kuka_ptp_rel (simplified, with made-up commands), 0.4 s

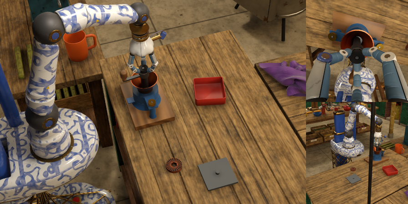R joints -18 11 0 103 0 66 124, 451 129 1002, 0 0 -100, -28 -96 0, 28, tips 0 -22 146, 20 10 145, -19 12 146. Torso joints 464. Base. Camera 179 -1192 2295, 15 66 -74, 96 -27 -5

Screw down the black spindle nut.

PTP_REL {A1 -0.13, A2 0.24, A3 -0.15, A4 -0.10, A5 0.11, A6 -0.05, A7 2.25}
GRIP(13.2)
